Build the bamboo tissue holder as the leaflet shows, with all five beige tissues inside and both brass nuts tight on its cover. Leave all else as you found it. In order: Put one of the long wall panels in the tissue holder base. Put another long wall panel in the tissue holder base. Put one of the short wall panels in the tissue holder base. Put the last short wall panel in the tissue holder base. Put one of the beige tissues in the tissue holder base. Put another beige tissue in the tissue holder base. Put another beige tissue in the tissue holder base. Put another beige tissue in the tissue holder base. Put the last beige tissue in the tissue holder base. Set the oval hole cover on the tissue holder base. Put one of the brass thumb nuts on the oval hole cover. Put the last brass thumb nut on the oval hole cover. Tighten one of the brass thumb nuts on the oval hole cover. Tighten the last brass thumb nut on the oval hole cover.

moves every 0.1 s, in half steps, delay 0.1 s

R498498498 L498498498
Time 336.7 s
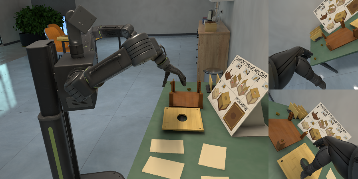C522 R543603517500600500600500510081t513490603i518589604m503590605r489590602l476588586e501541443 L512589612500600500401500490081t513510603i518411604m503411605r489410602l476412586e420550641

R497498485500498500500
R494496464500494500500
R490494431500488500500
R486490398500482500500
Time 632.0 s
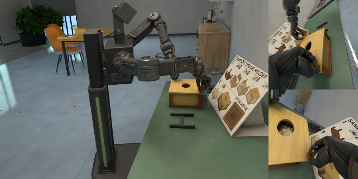C522 R584621537500600501576500565014t506526603i521553606m504551605r492536547l482535543e509568476 L556620594500600501459499591015t516476604i520448606m505448605r492464547l482465543e537537678

Lt493484494i499509497m501508497
Lt494481493i499510497m501509496
Lt494478492i498511497m500510496
Rt514514496m501497498 Lt495477491i498511496m500511495
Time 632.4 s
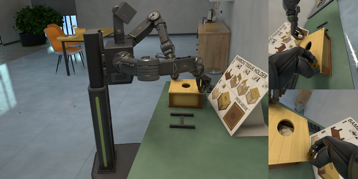C522 R584621537500600501576500565014t506526603i521553606m504551605r492536547l482535543e509568476 L556620594500600501459499591016t515476604i520448605m506447605r492464547l482465543e537537678

hold
Lt494478492
Rt514515495m500495498 Lt495484495i499507497m499507497
Rt515517495i497489496 L496498501500500500500t499495499i499502500m499502500
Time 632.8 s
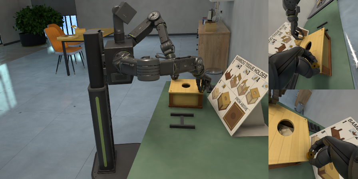C522 R584621537500600501576500565014t507525603i521553606m505551604r492536547l482535543e509568476 L556620594500600501459499591016t514476604i520449605m506447605r492464547l482465543e537537678

Rt515517494i497488496m500494498 L496498501500498500500t501500500i500499500m500499500
Rt515518494 L498500502500496500500t500501500i500498500m500499500
Rt515517494 L498500502500492500500t500501500i500498500m500498500
Rm499496498 L497500504500480500500t500502499i500497500m500498499
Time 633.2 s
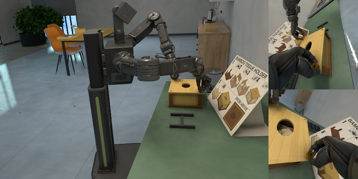C522 R585621537500600501576500565013t508525604i521553606m505549604r492536547l482535543e509568476 L556620594500600501458499591020t514479605i520447605m505446606r492464547l482465543e537537678

Rt512515495i497488496m500499499 L497500504498462500500t500505499i500492500m500493499r500500501l500500501
Ri498489496m500501500 L497500504498436498500t499506500m500493500r500501503
Rt511514496i498489496 L498498502498416498500t499504500l500502504e519512471
Rt511515495 L498498502498402498500t499500500r500502505l500501503
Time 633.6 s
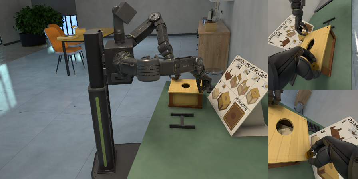C522 R585621537500600501576500565013t510525604i520553606m505548603r492536547l482535543e509568476 L556621594499600501439499579032t514484604i520440605m505439605r492465549l482465544e538538678

Rt512517494m500497498 L498496500498398498500t499495500i500504500m500504500r500501506l501502505
Rt512518493i498488495m500496498 L498498502498410498500t499490500i500505500m500505500l501501504e515490429
Rt512519493i498487495 L497498504499428496500t499490501i500505500m500505500r500500503
Rt512520492i498486495 L497498504500454498500t500496500i500505500m500505500
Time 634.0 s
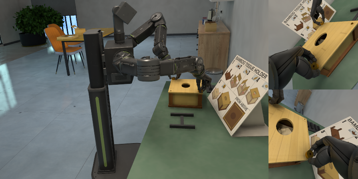C522 R585621537500600501576500564012t510526604i520553605m505547602r492536547l482535543e509568476 L556620594499600501408499539023t513478604i520443605m505442605r492466555l482467550e541539670

Rt512522491i497485495m500496499 L497498504500476498500t500502500i500505500m500505500
Lt501494498i500503499m500503498
Lt502483495i499506498m500507497r500500498l500500498
Rt512520492i499486495m500498499 Lt503474490i498509496m500511494
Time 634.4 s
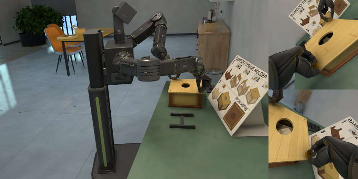C522 R585621537500600501576500565011t511526603i519553605m505546603r492536547l482535543e509568476 L556620594500600501403500525018t512477604i520448605m505445605r492466555l482468550e541537665

Rt512518493i499487496m500499499 Lm499512494r500500497l501500498
Rt510515495i499489497m500501500 L500498502500504500500t502480493i499507498m499511496l501499498
Rt509513496i498490497 L500498502500518500500r500500498
Rt508512497m500502501 L500498502500534500500t503478491i499508497m500512495r500500498l500500498
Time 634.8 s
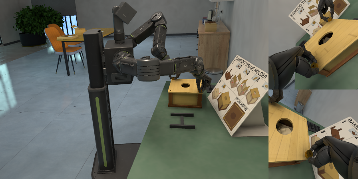C522 R584621537500600501576500565012t512526604i520554606m505547603r492536547l482535543e509568476 L556620594500600501403500526015t512475604i519449604m505445605r492466552l483467547e541538665

Rt508511497i499490497 L500500502500548500500t503475490i499509497m500513495r500500498l500500498
Rt508511497i499491497 L500498502500554500500t502475490r500500498e492508545
L498498502500556500500r500500498l500500498
Rm500499499 L498498502498556500500t499475490m500511495r500500498
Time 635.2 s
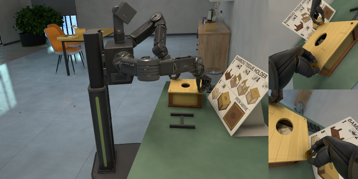C522 R585621537500600501576500565013t511525604i520553606m505548603r492536547l482535543e509568476 L556620594500600501412500548014t516475604i520449604m504447605r492466550l482467545e541539670

Rt508515495i498490497m500498499 L498498500498556500500
Rt508516494i498489496 L500498500498556500500e489500530
Rt509518493m500497499 L500498500500558500500t495477490i499507497r500499499l500499499
Rt509519493i499488496 L500498500500558500500t493478491
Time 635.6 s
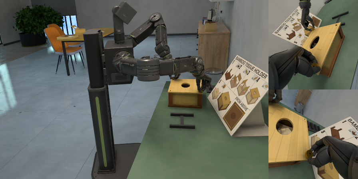C522 R584621537500600501576500564012t511526604i519553606m505547603r492536547l482535543e509568476 L556620594500600501430499571011t518473604i519452604m504447605r492466549l482467544e539540676

Rt509519493i499487496m500497499 L502498502500558500500t494480492i499502499
Ri498486495 L502498502498552500500t494481492r499499499l500499499
Rt508518493m500498499 L502498502498538500500i500499500m500510496
Rt508516494i498488496m500500499 L502498500t493483492e495490495
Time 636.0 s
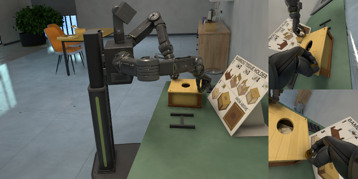C522 R584621537500600501576500564011t512526604i520554606m505545602r492536547l482535543e509568476 L556621594500600502453499588008t516471603i518455602m504447604r492465547l482466543e537538678

Rt508515495i499489496m500501500 Lt493484494i500501500m501508497r500499499e497492495
Rt508514496 Lt494485494i500503500m500509497
Rt506514495 Lt503494498m500504499r500499500
Ri497488496 Lt503498500m500502500
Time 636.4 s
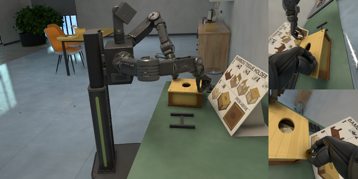C522 R584621537500600501576500564011t514526604i520554606m505546602r492536547l482535543e509568476 L556620594500600501459499591000t511459599i519454603m505454602r491464547l482465542e536536678

Rm500499500 Lt503502502i500500501m500500501
Lt501507503i500498501m500498501
Rt503507498i500495499 L497494504t501507503i500498501m500497502r500500501l500500501
R497498504500498500500t500499500i501500500m500501500 L497486504t500509503i500496501m500496502l501501503
R497498504500494500500t500499500i501501500m500502500 L499478504498496500500t500510503i501495501m500495502r500503505l501502506
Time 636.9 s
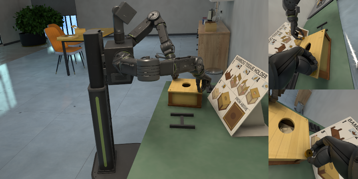C522 R584621537500600501576500565012t513526604i519554606m505545602r492536547l482535543e509568476 L556620594500600501459499591000t513465602i519452605m505452604r491464547l482465543e536536678

Rt500499500i501502500m500503500 L499474504498488500500t499507502i501497501m500498501r500502504l500501504
R497498504500494500500t501498500i500502500m500503500 L501478506500478500500t499511501i500494500m500493500r500501503
R495498505t501497500i500504500m500504501 L501486506500466500500t499513500i500489500m500489500r500500502l500500501
R493498507t501492500i500506500m500510502r500500503l500500502 L503492507500458500500t500511500m500489500l500500501e497492493
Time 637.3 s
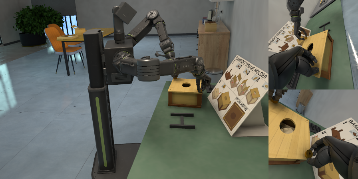C522 R584620538500600501574500567017t513523604i520557606m505549602r492536547l482535543e509568476 L557617595500600501453500588016t513475605i520447605m505446605r491466552l482467547e534534678

R492498509t500492500m500511502r500499503l500499502 L505496507498454500500i500493500r500500502e501496492
R492496509t500495501m500509502r500498506l501498505 L507498507498452500500r500500502l500500501
R492496509t500499500m500505501r500500504l500499503 L506498509498452500500l501500501
R492498509r500500503 L505498509498452498500r500500502
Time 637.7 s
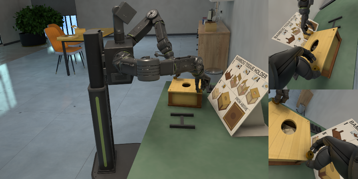C522 R583620539500600501574500567033t513515604i520562606m505560605r492534552l482533546e509568476 L558616596500600500433500574034t513484605i520438605m505437605r492466554l481467549e534534678

Rr500500502l500500501 L505498509500452498500l501500501
Rt500501500l500500501 L505498509500452500500
Rr500500502 L505500509500452500500
Rr500500501l500500501 L505500509500452500500e503490470
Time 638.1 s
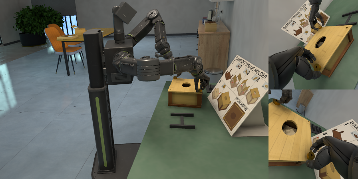C522 R583620539500600501574500567032t513517604i520562606m505561605r492534554l482533548e509568476 L559616597500600500416500554035t513484605i520437605m505437605r492466556l482467550e535534675

Ri500497499l501500502 L505500509498452500500e502488466
Rt500506500i500493499m500494500 L503498509498458500500e500488467
Rt499510500m500491500 L503498507500466498500e503492474
Rm500496500 L501498504500476498500
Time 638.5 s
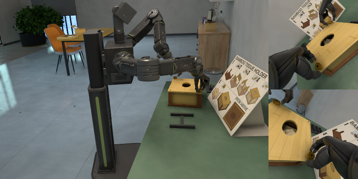C522 R583620539500600501574500567023t513521604i520557605m505556605r492534555l482533550e509568476 L560616598500600499405500530035t513484605i520437605m505437605r492466556l482467550e536532670

Rt500498500i500496500m500495500
R500498502m501500500
Ri500497501
Rt500510498i499499499m500497498
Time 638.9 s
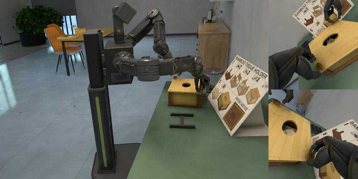C522 R583620539500600501574500567021t513520604i520553605m506555605r492534555l482533550e509568476 L560616598500600499403500524035t513484605i520437605m505437605r492466556l482467550e536532669

Rt501520495i498495498m499492497r500500498l500500498
Lt500499500i500501500m500501500
Rt501518495i499494498m499492497r500500498 L498506502
Rt502519493i499492497m499491496r500500498l501500498 L498518502t500498500
Rt502522492i499491497m499489495r500500498 L498524502t500496499i500502499m500502499
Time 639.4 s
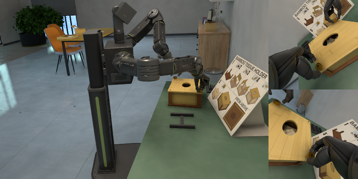C522 R583620539500600501574500567017t513524604i519553605m505554605r492534553l482533548e509568476 L560616598500600499403501524033t513484605i520438605m505438605r492466556l482467550e536532668

Rt502525491i499490497m500488495r500500498l500500498 L498524502t500499500i500501500m500501500
Rr500500498l500500498 L498516502
Rt502525490r500500498
Rr500500498l500500498
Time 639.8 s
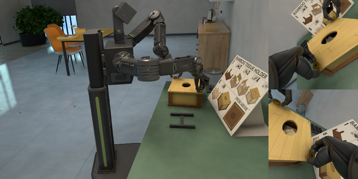C522 R583620539500600501574500567016t513524604i520552605m505553605r492534551l482533546e509568476 L560620598500600500403500524030t513482604i520439605m505439605r492466556l482467550e538534667

Lt500499500i500501500m500501500
Rr500501498l500501499 Lt500495500i500505500m500505500
Lm500505500
Lt500495500i500505500m500505500
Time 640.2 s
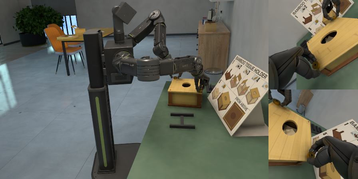C522 R583620539500600501574500567016t513524604i520552605m506553605r492534548l482534544e509568476 L560620598500600499403501524026t513480605i520442605m505442605r492466556l482467550e538534667

Lt500495500m500505500
Rr499501499l500501499 Li500500499m500505500
Lt500495499i499504499m500502499
Lt501487496i499508498m500506497r500500498l500500498
Lt502482493i499511497m500508495
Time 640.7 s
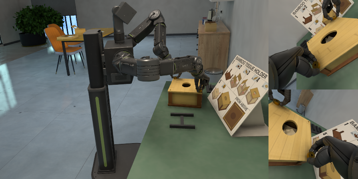C522 R583620539500600501574500567016t513524604i520552605m506553605r491536547l482535543e509568476 L560620598500600499403500524019t513477605i520444605m505446606r492466556l482467550e538534667

Lm500508496r500500497
Lt501482494i498511497m500509497l501500498
Lr500500498
Lt501481494i498511497r500500498l501500498
Lt501480493r500500498l500500498
hold
Lr500500498l500500498
L498500502500510500500
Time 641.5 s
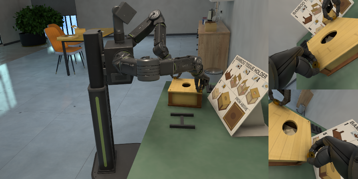C522 R583620539500600501574500567016t513524604i520552605m506553605r491536547l482535543e509568476 L560620598500600499403501524017t513475604i520445605m505447605r492466551l482467545e538534667

L498500502500526500500
L497500504500540500500r500499498l500499499e494504533
L497498504500548500500t502478492i498512496m499510495
L498498502500542500500t501476491i498514496m500511495
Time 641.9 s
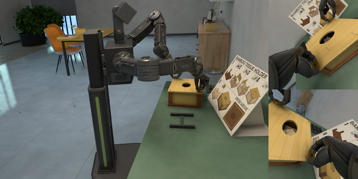C522 R583620539500600501574500567016t513524604i520552605m506553605r491536547l482535543e509568476 L560620598500600500406500534017t514475604i520445605m505447605r492466549l482467544e538535670

L498498502500534500500t499475490i498515495m500511495r500499499l500499499
L498498502500526500500
L498498502500520500500t496475489
L498498502500518500500
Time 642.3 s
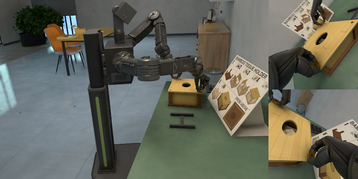C522 R583620539500600501574500567016t513524604i520552605m506554605r491536547l482535543e509568476 L560620598500600500415500552016t517475604i520445605m505448605r492465547l482465543e537535674

L498498502498518500500
L498498500498518500500
L498498500500518500500
L498498500500518500500
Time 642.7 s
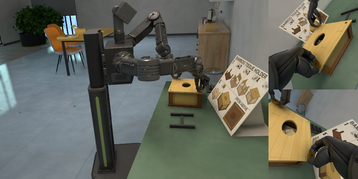C522 R583620539500600501574500567016t512524604i520552605m506554605r491536547l482535543e509568476 L560620598500600499421500561014t513474604i520445605m505450605r492465547l482465543e536536677

L498498502500518500500t501477491m500508496r499499499
L498498502500518500500
L498498502500516500500
L498498502500514498500t499478492m499506497
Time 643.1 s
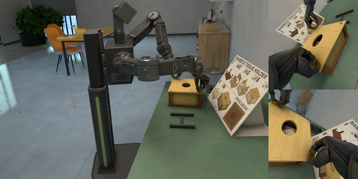C522 R583620539500600501574500567016t512524604i520552605m506554605r491536547l482535543e509568476 L560620598500600499427500568014t514474604i520445605m506450604r491464547l482465542e536536678

hold
Lt498479492i498514495m500505497
Lt498480492m500503498
Lt498481493i498514496m500502499
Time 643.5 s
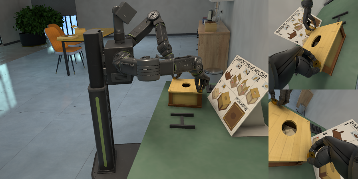C522 R583620539500600501574500567016t512524604i520552605m506554605r491536547l482535543e509568476 L560620598500600500430501571014t514474604i520445605m505451604r491464547l482465542e536536678

Lm500503499
Lt498479492i498515495m500504498
Lt498480492m500504498
hold
Lt497481493i498514495m500503499
hold
Ri498492497m499487494
L498498500500506500500
L498498502500518500500t497480492i498515495e492490497
L498498502500528500500
L498500502500534500500e495498507
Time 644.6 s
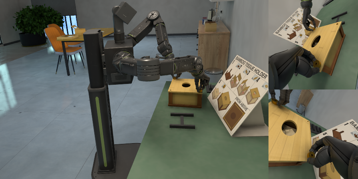C522 R583620539500600501574500567016t512524604i520552605m506554605r491536547l482535543e509568476 L560620598500600500433501574014t514474604i519444605m505451604r491464547l482465542e535535678

L498500502500536500500t497479491e501510514
L498500502500538500500t497478491i499516494m500504498e505518519
L498500502500532500500i499517494
Lt499479492i498518494m500509496
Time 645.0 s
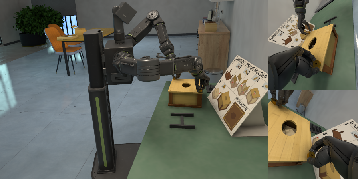C522 R583620539500600501574500567016t512524604i520553605m506554605r491536547l482535543e509568476 L560620598500600500446500584012t512472603i519444605m505451604r491464547l482465542e535536680

L496498501t507485494i498515496m500506498
Lt506493498i498512497m500505498
Lt506496499i499510497m499504498
Lt505500501i499508498m500501500
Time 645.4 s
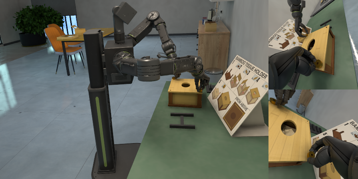C522 R583620539500600501574499567016t512525604i520553605m506554605r491536547l482535543e509568476 L560620598500600500454500589000t508461600i520447605m505454603r491464547l482465542e535537681

Lt504503502i499507498m499500500
Lt504505502i499506498m500499500r500500501
L495496503t504505502i499505499m500499500l500500501e503508509
L495488503t504507502i499504499m501497501r500500503l501502502e500508512
L493482503500496500500t504509503i499502499m500496501r500502506l501502504e499510518
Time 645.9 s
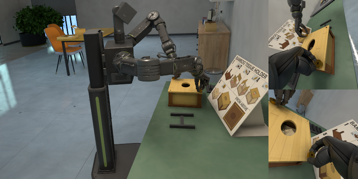C522 R583620539500600501574499567016t512525604i520553605m506555605r491536547l482535543e509568476 L560620598500600500454500589002t509464601i520446606m505452604r491464547l482465543e535537681

L493476503500488502500t503509502i499502499m500496501r500501504l501502506e497506516
L493478503500476502500t503512502i500498499m500493501
L494486501500464500500t501514501i500490500m500489501r500500502l500500503
L496492499500456500500t500510500m500490500
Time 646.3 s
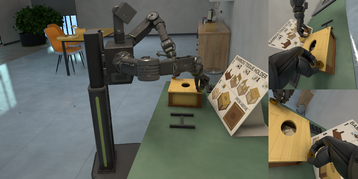C522 R583620540500600501574499567016t512525604i520553605m506555605r491536547l482535543e509568476 L559617598500600500450500586014t513474604i520447605m505447605r491465552l482467548e534538683

Rm499485493 L496496499500452500500i500494500l500500501
L496498499498450500500t500502500r500500502
L496498499498448498500
L496498499500448498500e510492467
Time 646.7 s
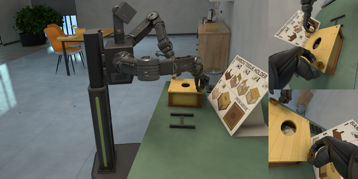C522 R583620540500600501574500567016t512525604i520553605m507554605r491536547l482535543e509568476 L559616598499600500430500572034t513484604i520438605m505438605r491466554l482467550e535537682

L496498499500448498500r500501501
L494498499500448500500
L494498499500450500500
L494498499500450500500e506486452
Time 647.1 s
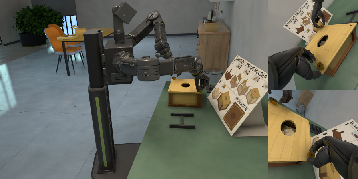C522 R583620539500600501574500567016t512525604i520553605m507554605r491536547l482535543e509568476 L559616598500600500411500546034t513484604i520438605m505437605r491466556l482467550e537536675

L496500499500450500500
L496500499500448500500
L494500499500448500500
Rt504524490 L494500499500448500500
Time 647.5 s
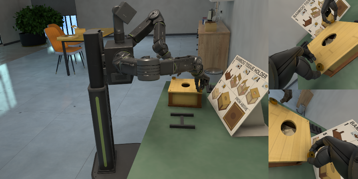C522 R583620539500600501574500567016t512525604i520553605m507554605r491536547l482535543e509568476 L558616598500600499403500524034t513484604i520438605m505437605r491467556l482467550e538534669

L494500499502450498500e502488445
L494500499502450500500e494482440
L494498499502450500500e485472434
L496498499500448500500e483472436
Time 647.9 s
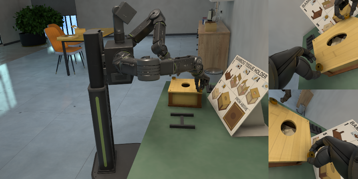C522 R583620539500600501574500567016t513525604i520553605m507554605r491536547l482535543e509568476 L558616597500600500400500497034t513484604i520438605m505437605r491467556l482467550e538532661

L496498499500448498500e481474438
L496500499500448498500e477474435
L494500501500450500500e473474434
L494498501500454500500
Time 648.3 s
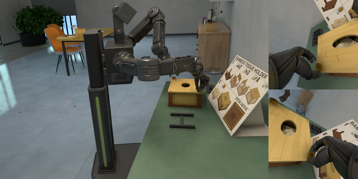C522 R583620539500600501574500567016t513525604i520553605m507555605r491536547l482535543e509568476 L557616597500600500405500469034t513484604i520438605m505437605r491467556l482467550e535528651

L496498499500460500500
L496498501500472500500
L498500502500484500500
Ri499491497m498484492
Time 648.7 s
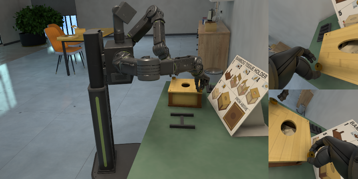C522 R583620539500600501574499567016t513525604i520553605m507555605r491536547l482535543e509568476 L557616597500600499414499449034t513484604i520438605m505437605r491467556l482467550e533526644

hold
hold
L498508502t500499500i500499500e514516500
L498518502t500494499i500502500m500502499r500500499e522526502
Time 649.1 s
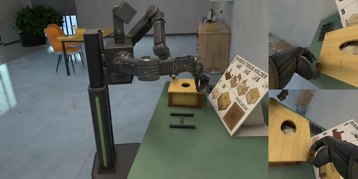C522 R583620539500600501574499567016t513525604i521553605m507555605r491536547l482535543e509568476 L557616597500600500416499446034t513484604i520438605m505437605r491467556l482467550e533526643

L498522502t500498500i500501500m500502500e528532503
L500520502t500493499i500503500m500503500e526530503
L498514502t501485496i499507498m500507498r500500498l500500498e518522501
Lt500502500i500501500m500500501r500499500l501500500
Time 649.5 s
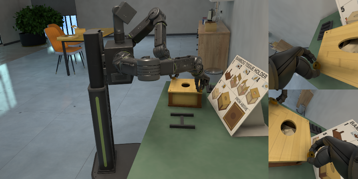C522 R583620539500600501574499567016t513525604i521553605m507555605r491536547l482535543e509568476 L557620597500600500416499446027t513479604i520440605m505440605r491467555l482467550e536529644

L498502502m500498501r500500501
Lt499506501i501496501m500500501l500500501
Lm500505500
Li500499500
